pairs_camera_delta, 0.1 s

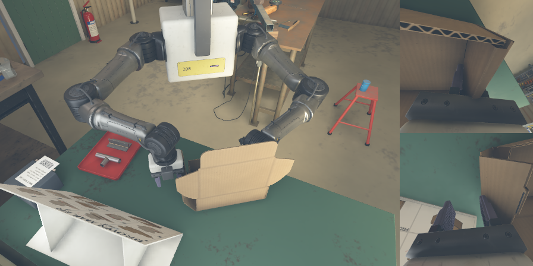R -98 143 809, 1 72 69, 98 -14 14, 52. L 203 154 902, 14 69 71, 97 -24 4, 15. Base. Camera 1605, -1 -72 -70

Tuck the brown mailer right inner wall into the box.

R: position x=+35 y=-12 z=+0 rotation rx=+0.1 ry=+0.0 rz=+0.0 grip=+1 | L: position x=+1 y=+8 z=+12 rotation rx=+0.3 ry=+0.4 rz=-0.3 grip=-2 | base forward=+0 left=+0 turn_left=+0.0
